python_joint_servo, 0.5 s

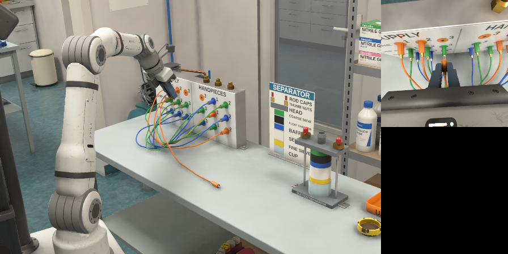R joints -46 17 89 -20 50 41, 532 398 159, 48 12 -87, 24 -97 0, 11. Torso joints 337. Base. Camera -160 -1192 722, 40 84 -37, 89 -45 -6
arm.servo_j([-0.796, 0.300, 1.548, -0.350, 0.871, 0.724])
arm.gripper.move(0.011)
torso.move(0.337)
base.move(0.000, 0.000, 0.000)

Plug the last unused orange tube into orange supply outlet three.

arm.servo_j([-0.770, 0.353, 1.468, -0.330, 0.889, 0.681])
arm.gripper.move(0.000)
